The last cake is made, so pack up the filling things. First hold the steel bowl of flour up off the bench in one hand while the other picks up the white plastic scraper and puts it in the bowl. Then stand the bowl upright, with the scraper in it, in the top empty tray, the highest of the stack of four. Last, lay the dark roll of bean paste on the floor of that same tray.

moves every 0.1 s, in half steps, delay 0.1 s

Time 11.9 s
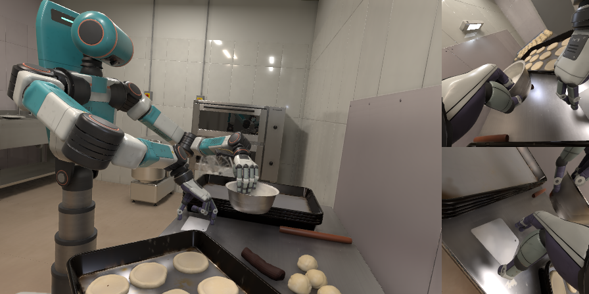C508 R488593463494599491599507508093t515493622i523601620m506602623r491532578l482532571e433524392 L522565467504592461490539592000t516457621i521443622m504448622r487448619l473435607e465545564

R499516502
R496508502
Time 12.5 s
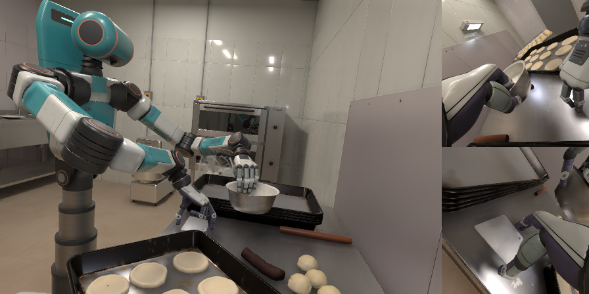C508 R485596464495599491599506508093t515493622i523601620m505605622r491532578l482532571e432526391 L523566467504592461490539592000t516458621i521443622m503449622r488448619l473435607e465545564

R451502508
R454502508m501496501
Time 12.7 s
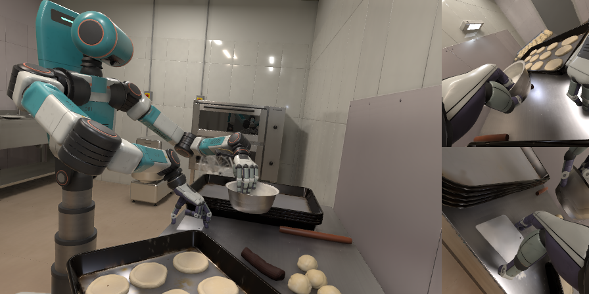C508 R480596465495599491599506508093t515493622i523601620m507604622r491532578l482532571e431527391 L522565467504592461490539592000t516458621i521443622m503449622r488448619l473435607e465545564

R454502508m500496501
R458502506e495504496 Lt498476487
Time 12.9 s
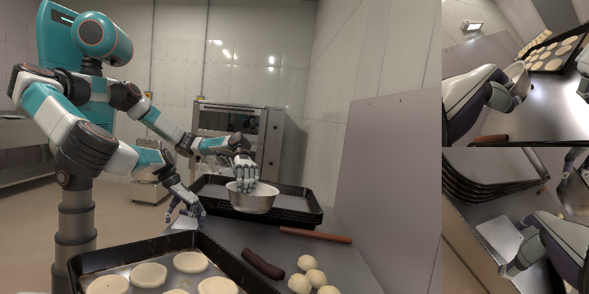C508 R476596466495599491599506508093t515493622i523601620m507603622r491532578l482532571e430528390 L522566466504592461490539592000t516458621i521443622m503449622r488448619l473435607e465545564

R466502506
R480502502
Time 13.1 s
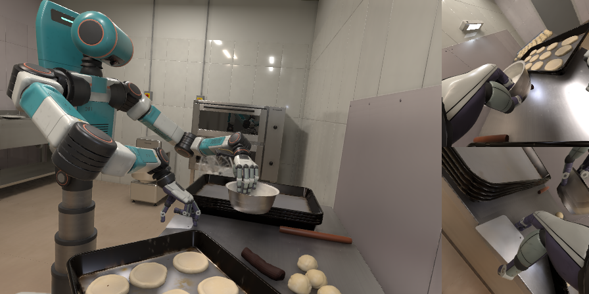C508 R472596466495599491599506508093t515493622i523601620m507603622r491532578l482532571e430528390 L522565466504592461490539592000t516458621i521443622m503449622r488448619l473435607e465545564

R489502501m500496501
hold
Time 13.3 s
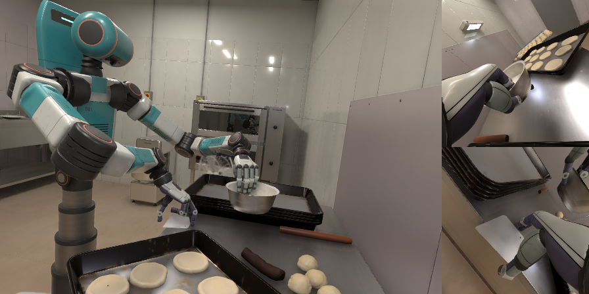C508 R471596467495599491599506508093t515493622i523601620m507603623r491532578l482532571e430528390 L522565466504592461490539592000t516458621i521443622m503448622r488448619l473435607e465545564

hold
hold
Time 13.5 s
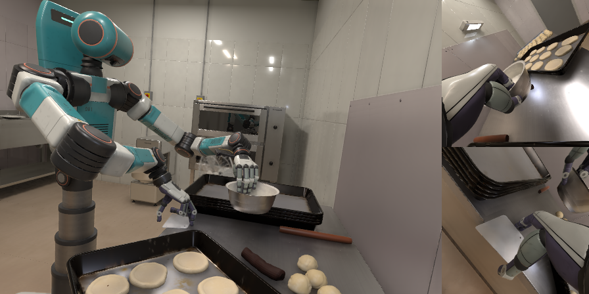C508 R470596467495599491599506508093t515493622i523601620m507603623r491532578l482532571e430529390 L522565466504592461490539592000t516458621i521443622m503448622r488448619l473435607e465545564

R492494501500500500500t500504500i500497501m500495500
R486486501501498496500t500507500i500494502m500492500
